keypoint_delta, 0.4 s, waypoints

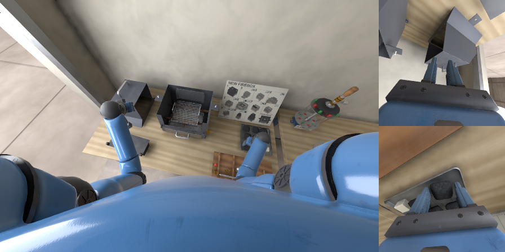R 432 878 309, 8 99 15, -88 0 47, 61. L -347 589 439, -15 77 62, -97 0 -23, 26. Base. Camera 905, 0 88 48, 100 0 0

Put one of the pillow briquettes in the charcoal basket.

R500500500485500508513500493 L500500500 B500500500
